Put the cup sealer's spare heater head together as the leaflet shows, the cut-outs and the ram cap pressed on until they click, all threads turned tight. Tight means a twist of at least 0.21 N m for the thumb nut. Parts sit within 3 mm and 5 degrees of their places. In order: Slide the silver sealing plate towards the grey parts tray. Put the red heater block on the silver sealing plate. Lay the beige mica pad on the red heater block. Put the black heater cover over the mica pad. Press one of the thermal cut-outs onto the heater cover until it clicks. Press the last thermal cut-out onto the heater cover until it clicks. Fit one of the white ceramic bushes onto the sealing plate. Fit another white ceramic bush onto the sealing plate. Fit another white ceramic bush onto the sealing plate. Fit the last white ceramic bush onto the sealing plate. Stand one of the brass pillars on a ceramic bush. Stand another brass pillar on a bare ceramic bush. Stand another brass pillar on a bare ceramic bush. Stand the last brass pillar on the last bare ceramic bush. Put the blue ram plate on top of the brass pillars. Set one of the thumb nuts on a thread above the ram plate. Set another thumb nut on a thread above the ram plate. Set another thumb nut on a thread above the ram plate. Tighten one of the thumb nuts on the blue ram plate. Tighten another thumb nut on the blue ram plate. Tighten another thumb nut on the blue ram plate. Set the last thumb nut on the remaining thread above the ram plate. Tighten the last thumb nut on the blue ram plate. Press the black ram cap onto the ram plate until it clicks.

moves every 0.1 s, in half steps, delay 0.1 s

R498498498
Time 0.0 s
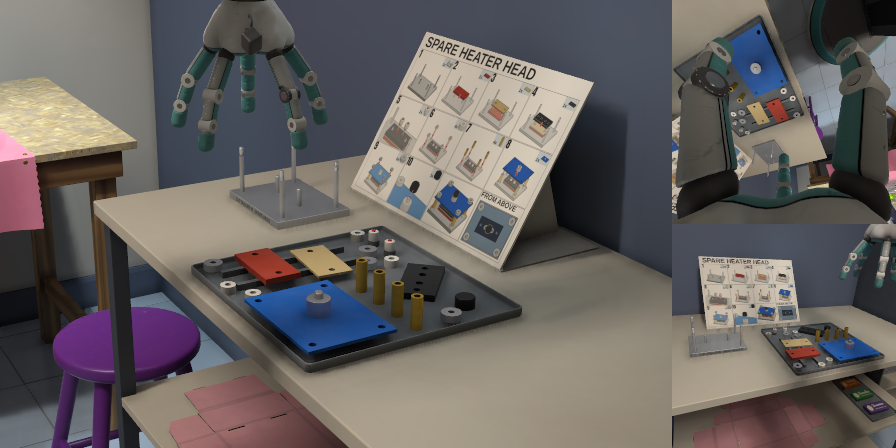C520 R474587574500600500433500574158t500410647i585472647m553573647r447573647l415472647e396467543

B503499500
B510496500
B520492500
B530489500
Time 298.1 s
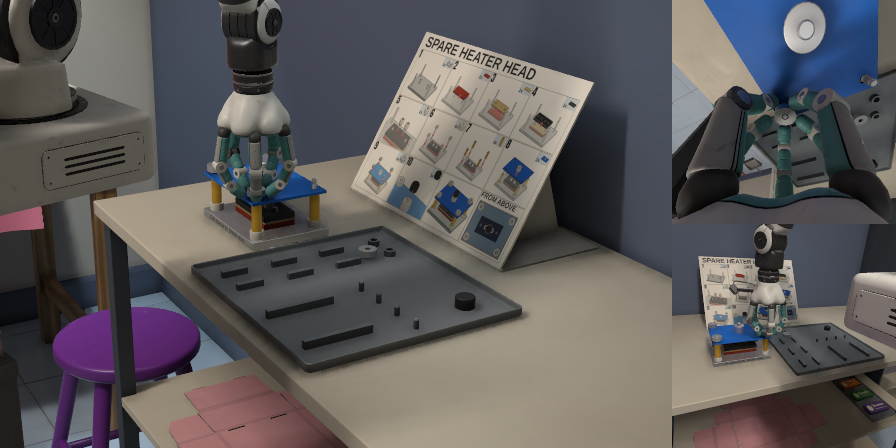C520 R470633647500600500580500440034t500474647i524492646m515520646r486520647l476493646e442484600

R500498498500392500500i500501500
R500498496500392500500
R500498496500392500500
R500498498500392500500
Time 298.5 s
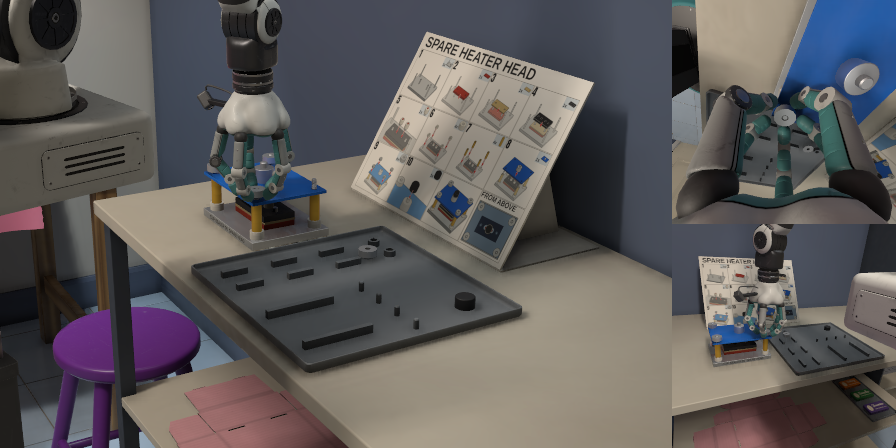C520 R470633647500600500599500516035t500474646i524492646m515520646r485520647l476492647e442483600

R500498498500392500500
R500498498500392500500
R500498498500392500500
R500498498500392500500
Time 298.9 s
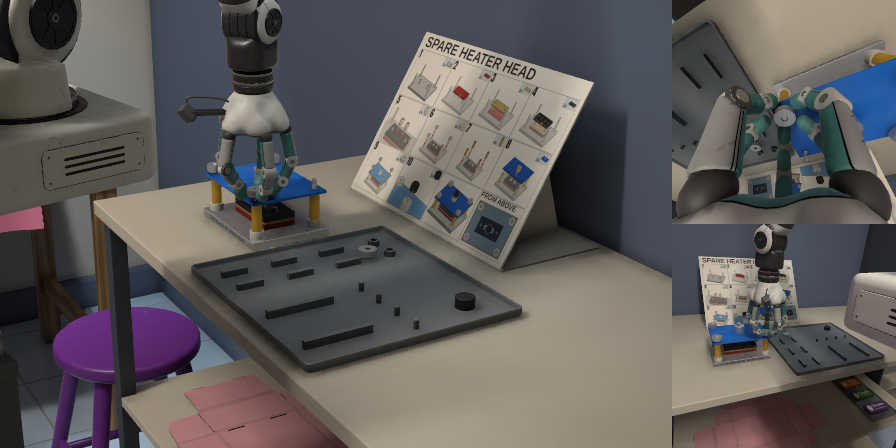C520 R470633647500600500557500582035t500474646i524492646m515520646r485520647l476492647e442484600

R500498496500392500500
R500498496500392500500
R500498498500392500500
R500498498500392500500
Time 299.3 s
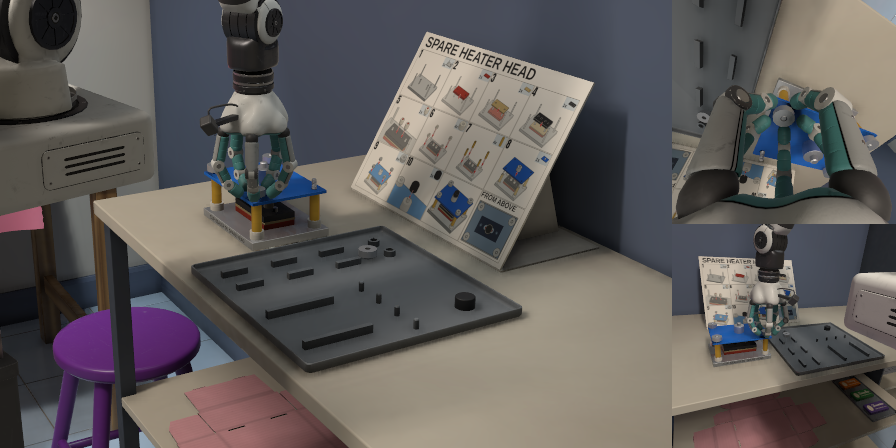C520 R470633647500600500481500598035t500474646i524492646m515520646r485520647l476492647e442484600

R500498498500392500500
R500498496500392500500
R500498496500392500500
R500498498500392500500
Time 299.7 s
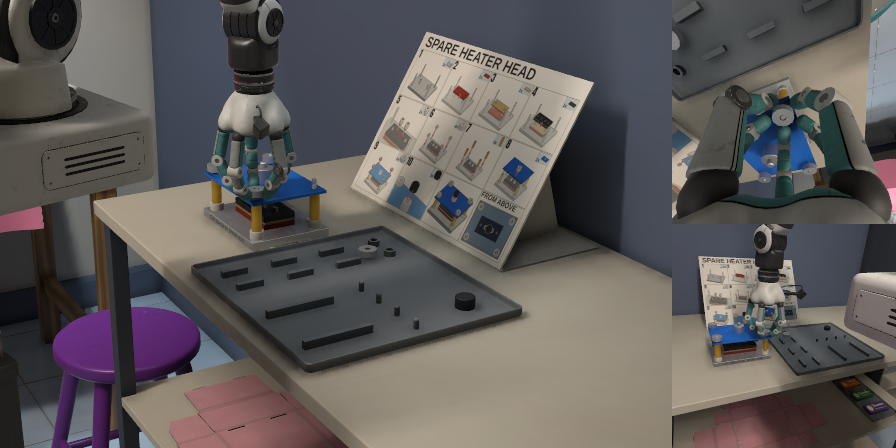C520 R470633647500600500416500555035t500474646i524492646m515520646r485520647l476492647e442484600

R500498498502392500500
R500498498502392500500
R500498496500392498500
R500498498500390498500
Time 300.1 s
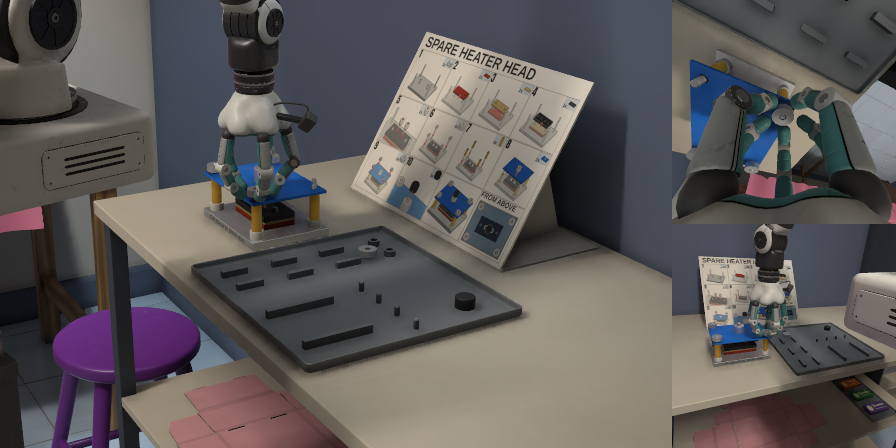C520 R470633647500600500403500478035t500474646i524492646m515520646r485520647l476492647e442484600

R500498498500398500500
R500498498500436500500
hold
hold
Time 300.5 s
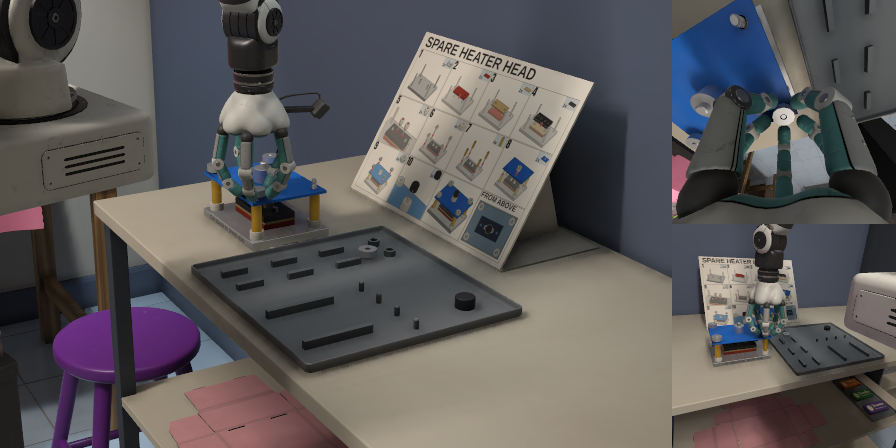C520 R470633647500600500431500427035t500474646i524492646m515520646r485520647l476492647e442484600

hold
Rt500502500i498500500m499498500r502497500l503501500
R500498496502506500500t500506500i494502500m496495500r503496500l507502500
R500498496502524500500t500509500i491503500m495493500r503496500
R500498498500548502500t500504501i496501501m497497501r503496500
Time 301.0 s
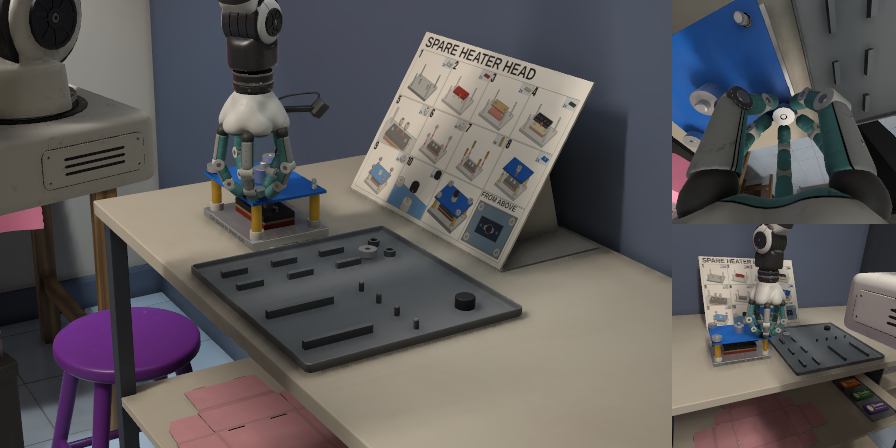C520 R470633647500600500429501430028t500477646i521493646m513518646r487518647l479493647e442483600

R500500498500574502500t500498500i495501500m497496500r503496500l501500500
R500500496500596500500t500503498i496501498m497497498r502497498l504501498
R500500496500606500500t500508496i491504494m494492494r504493495l509503495
R500500498500608500500t500512495i486506492m492489492r508488492l516504492
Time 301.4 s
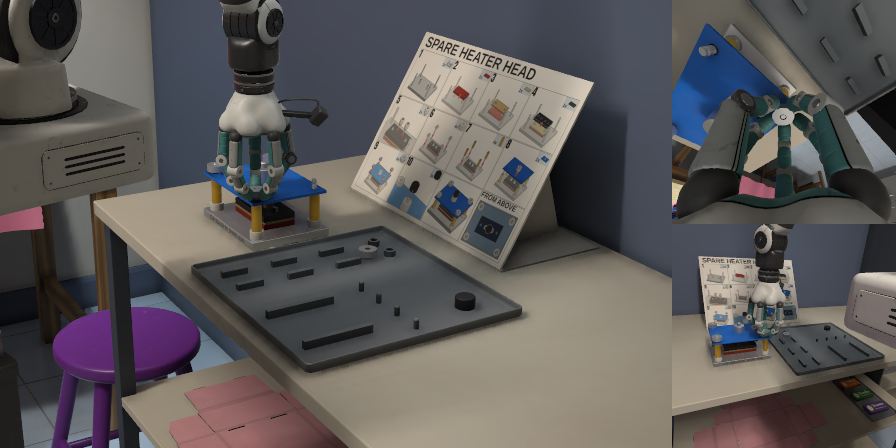C520 R470633647500600500402500482024t500479647i518493647m511515647r489516647l480494647e442484600

R500498498500608500500t500512495i486506492m491488492r509487492l517504491
R500498498500608500500t500510495r508487492
R500498496500610500500t500510495
R500498496500610500500
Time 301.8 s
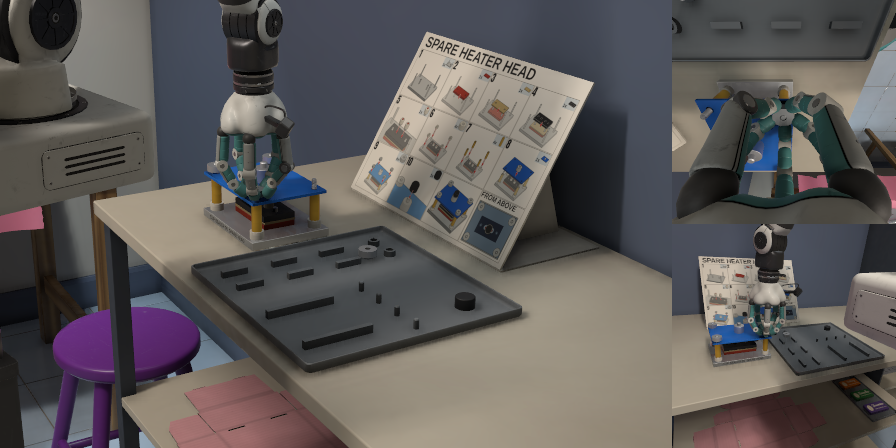C520 R470633647500600500418500558021t500481646i517493646m510514646r490516646l481495646e442484600

R500498496500608502500i487506492
R500498496500608502500
R500498496500608500500
R500498496500608500500
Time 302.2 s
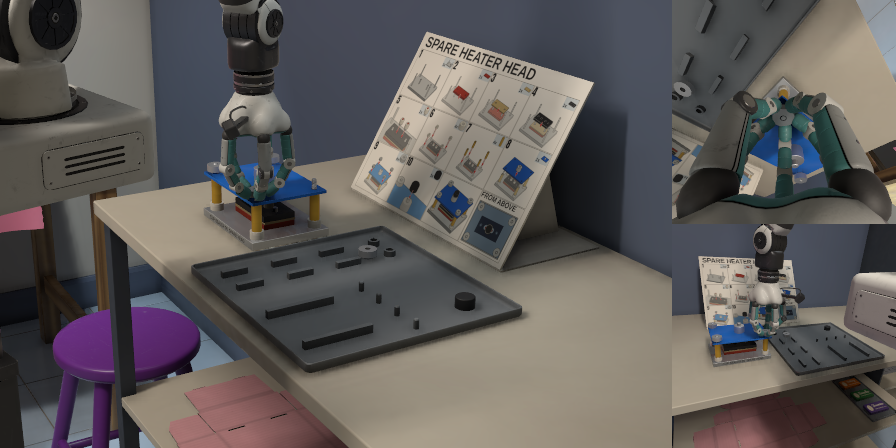C520 R470633647500600500485500599021t500481646i517493646m510515646r490516646l482495646e442484600

R500498496500608500500
R500498494500608502500
R498498494500608502500
R498498494500610500500
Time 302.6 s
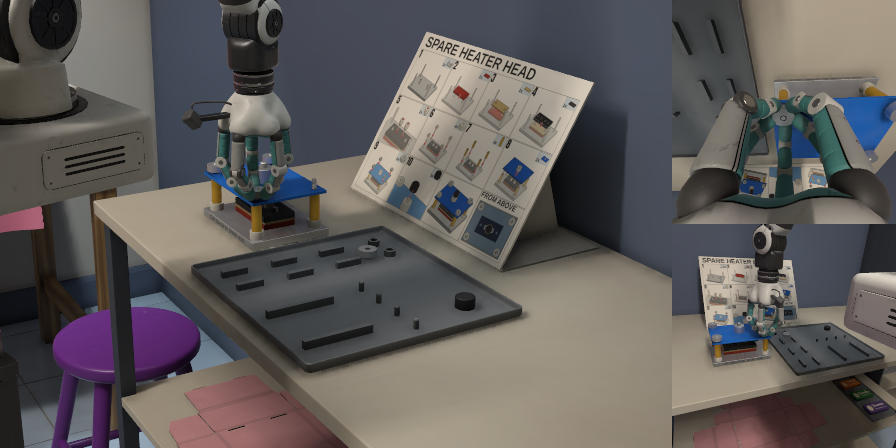C520 R470633647500600500561500579021t500481646i517494646m510515646r490516646l482496646e443484600

R498498494500610500500i487507492r506486492
R498498494500608500500
R498498494500608502500
R498498494500608502500
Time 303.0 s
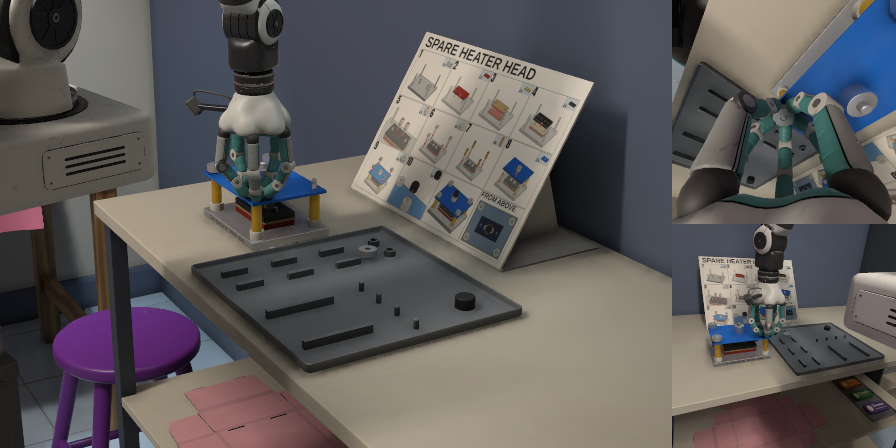C520 R470633647500600500599500511022t500481646i517494646m511515646r490516646l482496646e443484600

R498498494500608500500
R498498494500608500500
R498498496500608500500
R498498496500610500500
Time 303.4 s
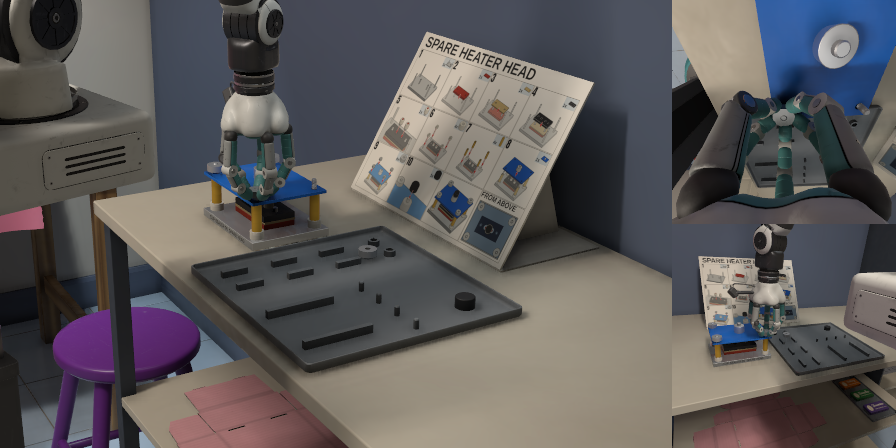C520 R470633647500600500577500436021t500481646i517494646m511515646r490516646l482496646e443484600

R498498496500610500500
R498498496500608502500
R498498496500608502500
R498498496500602500500
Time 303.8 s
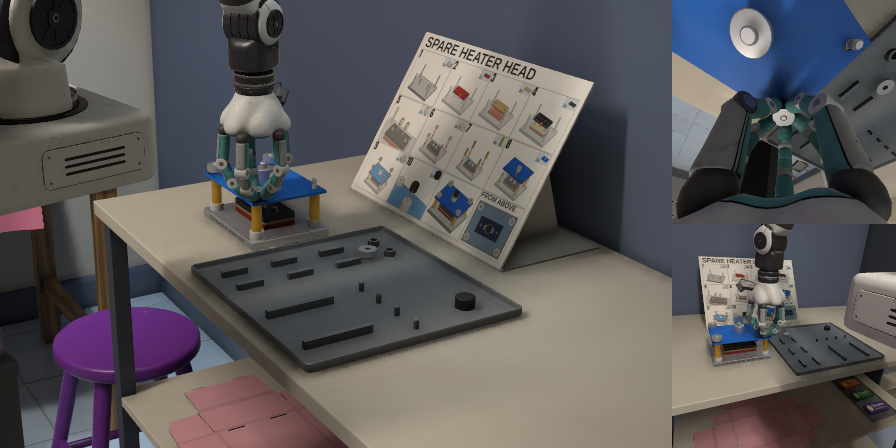C520 R470633647500600500507500400021t500481646i517494646m511515646r490516646l482495646e443484600

R498498496500564500500
Ri487508492m490488491
hold
R498498496500500500500
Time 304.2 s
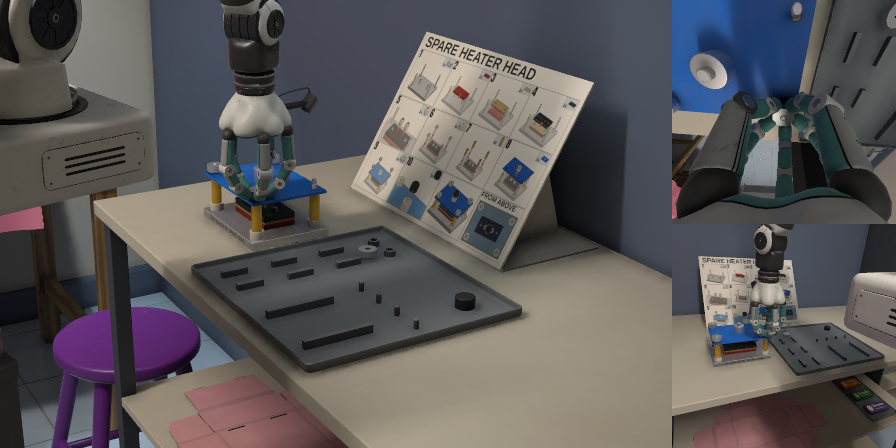C520 R470633647500600500469500405021t500481646i517494646m510514646r490516646l482495646e443484600

hold
hold
R498498496500498500500t500508496i491506495m493491494r504490495l512503494
R498498496500492500500t500503498i497502498m498497498r502496498l504501498
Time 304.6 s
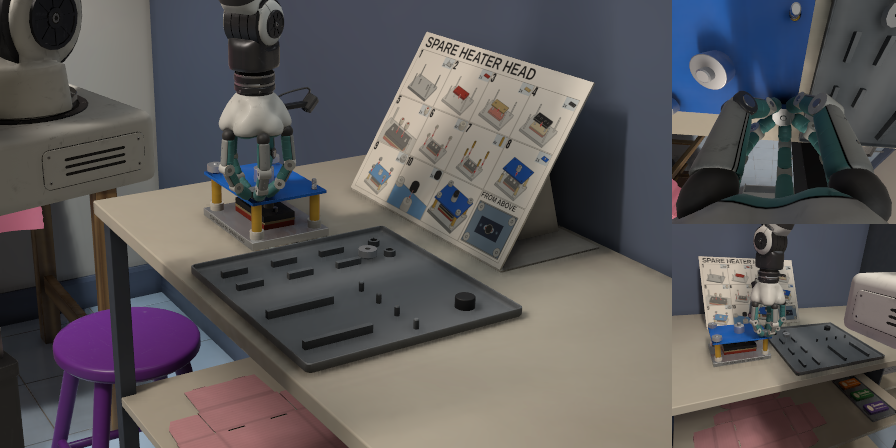C520 R470633647500600500469500405021t500481646i517494646m510514646r490516646l482495646e443484600

R498498496500474500500t500499500i501500500m500501500r500501500l499500500
R498498496500452500500
R498498498500424500500m500501500r500501500
R498498498500402500500t500500499i500500499m501500500r499501500l499500500
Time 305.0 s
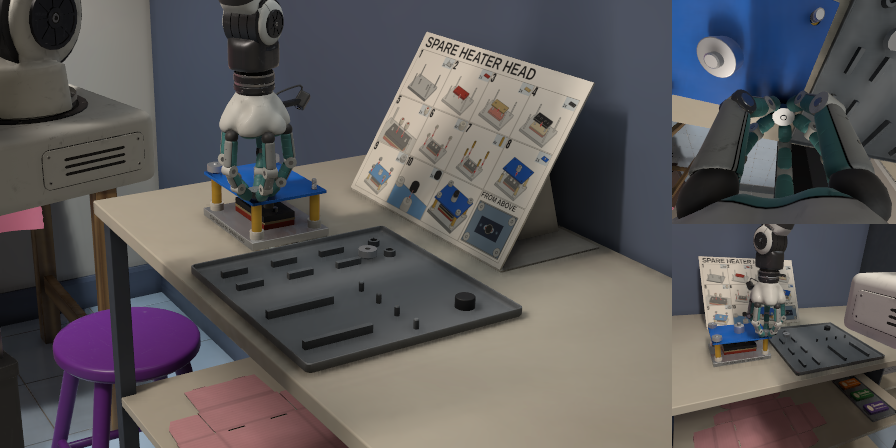C520 R470633647500600500502500400025t500478647i520494647m511517647r490517646l480494647e443484600

R498498498500392500500t500498500i502499500m502501500r498502500l497499500
R500498498500392500500t500495500i503498499m504502499r497503500l496499500
R500498498500392500500t500497500i503498499
R500498496500392500500m502501499
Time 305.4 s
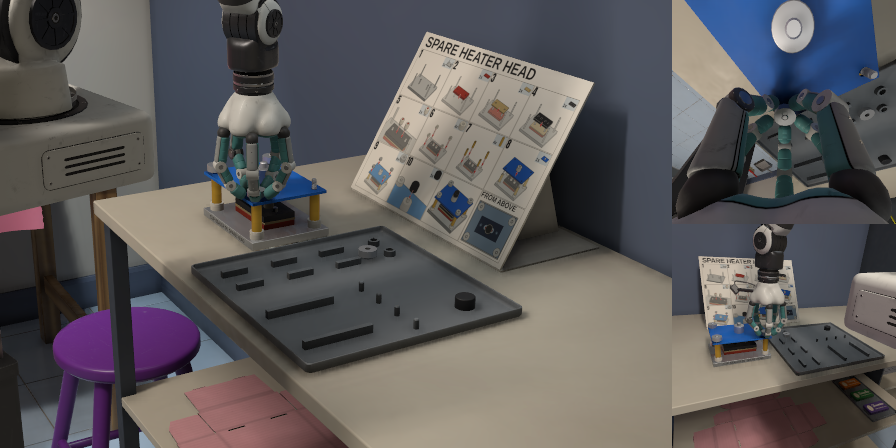C520 R470633647500600500573500432032t500475646i523493646m514519646r487519646l477494647e442484600

R500498496502392500500i501499500m501502500r499501500l499499500
R500498498502392500500i501500501r499501500
R500498498500392500500m500501501
R500498498500392500500
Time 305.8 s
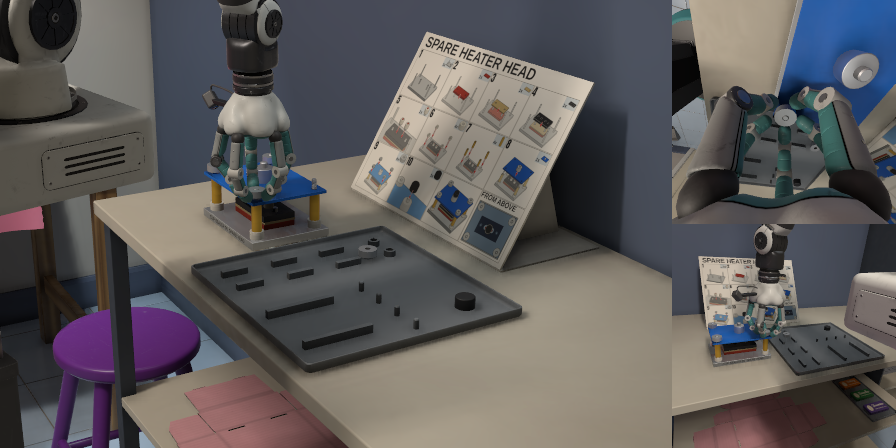C520 R470633647500600500600500505034t500475646i524492646m515520646r486521646l476493647e442484600

R500498498500392500500t500499500r499500500
R500498498500392500500
R500498498500390500500
R500498496500392500500
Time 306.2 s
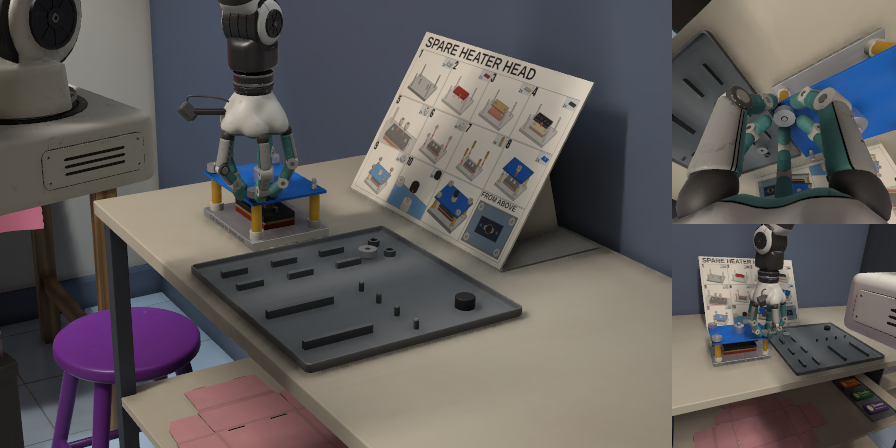C520 R470633647500600500565500576035t500474646i524492647m514520647r485521646l476493647e442484600

R500498496500392500500
R500498498500392500500
R500498498500392500500
R500498498500392500500
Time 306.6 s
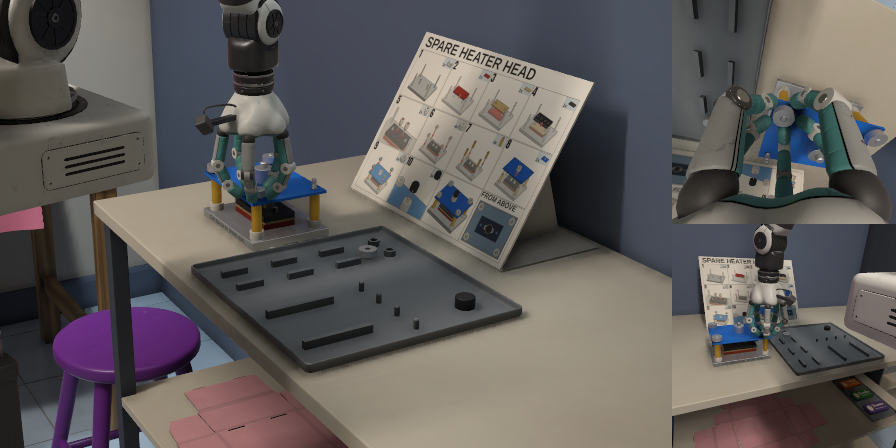C520 R470633647500600500491500600035t500474646i524492647m514520647r485521646l476493647e443484600

R500498496502392500500
R500498496502392500500
R500498498500392498500
R500498498500392498500
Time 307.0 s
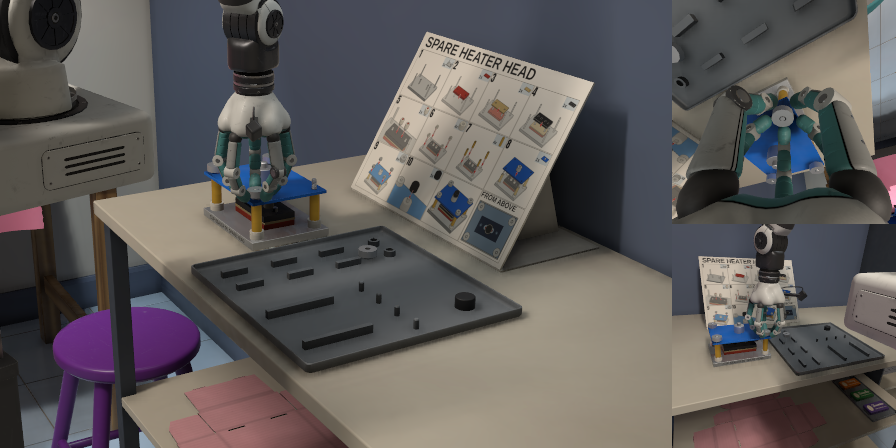C520 R470633647500600500422500563035t500474646i524492647m514520647r485521646l476493647e442484600

R500498498500392500500
R500498498500392500500
R500498498500392500500
R500498496500392500500
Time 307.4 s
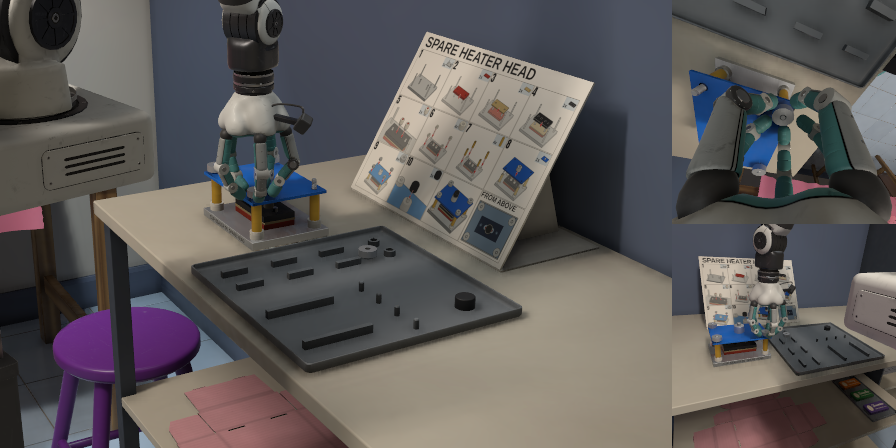C520 R470633647500600500401500487035t500474646i524492647m514520647r485521646l476493647e442484600

R500498496500392500500
R500498496502398500500
R500498498502436500500
R500498498500476500500
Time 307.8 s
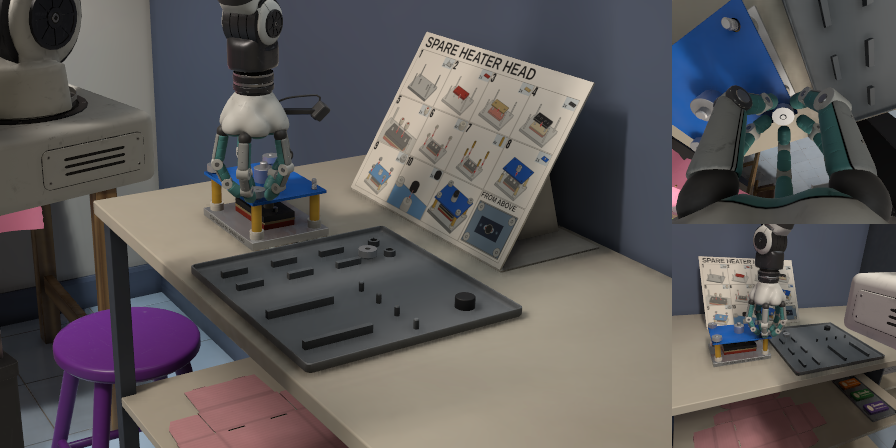C520 R470633647500600500430500428035t500474646i524492647m514520647r485521646l476493647e442484600

hold
hold
R500498496500502500500t500501500i498501500m499498500r501499500l502500500
R500498496500508500500t500504500i495502500m497496500r503496500l505501500
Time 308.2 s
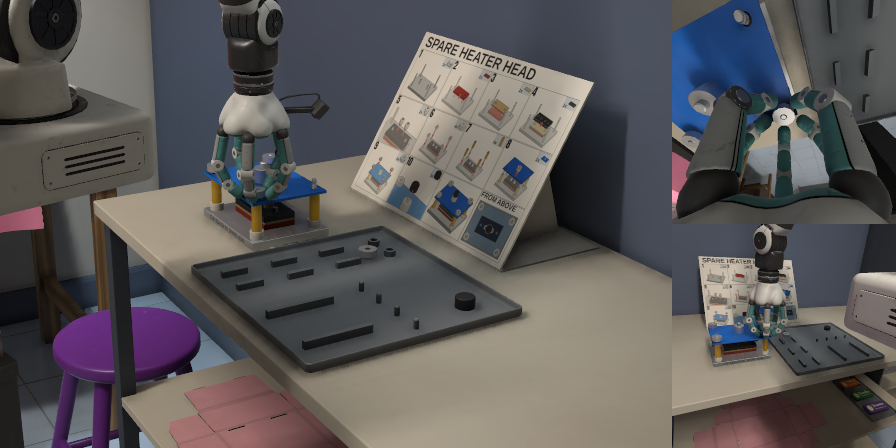C520 R470633647500600500431500427034t500474646i524492647m514520647r485520646l476493647e442484600

R500498498500524500500t500508500m497496500r505494500
R500498498502546500500i495502500m497496500r503496500l505502500
R500498498502574500500t500499500i495501500m497496500r503496500l505502500
R500498496500596500500t500502499i496501499m498497499r501497499l503501499
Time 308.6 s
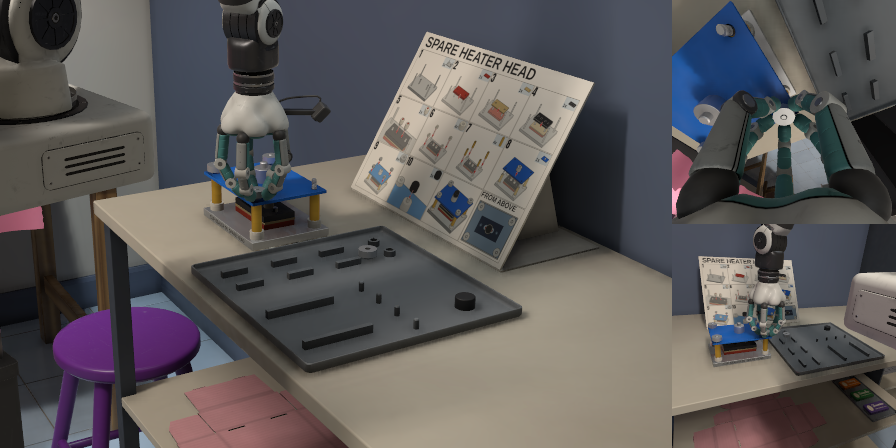C520 R470633647500600501411500454024t500479647i520493647m511516647r489517647l481494647e442484600

R500500496500606500500t500506497i491503495m495493496r504492496l509502495
R500500498500608500500t500511495i487505491m492489492r508488492l514504491
R500498498500610500500t500511495i486506491m491488491r509487491l516504491
R500498496500610500500t500510495m492489492
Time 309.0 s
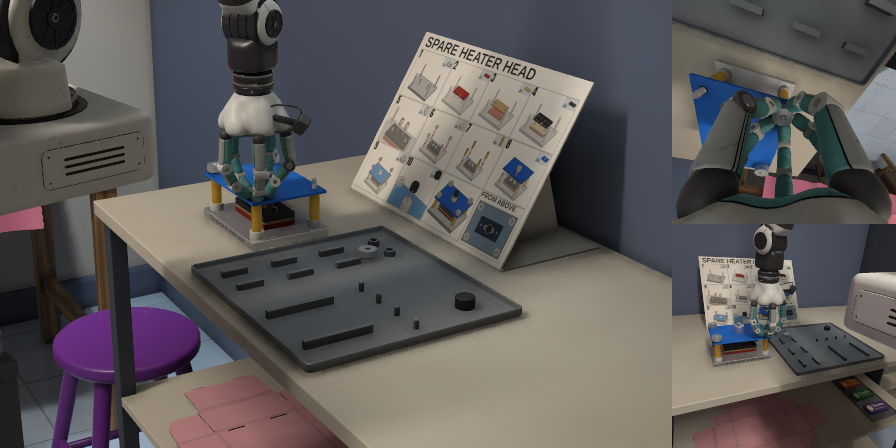C520 R470633647500600500405500531021t500481646i518493646m511514646r490515646l481496646e442484600

R500498496500608502500m491490492l515502492
R500496496500608502500i487505493
R500496496500608500500
R500498496500608500500
